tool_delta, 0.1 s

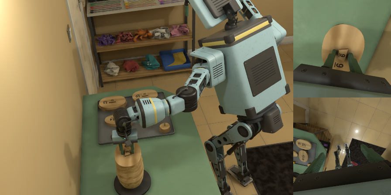R 236 933 2088, 0 100 0, 79 0 61, 110. L -180 1160 1094, 0 100 0, -100 0 -4, 38. Base. Camera 1395, -5 61 79, 100 8 0

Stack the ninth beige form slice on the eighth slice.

L500500500500500500506 B500500500
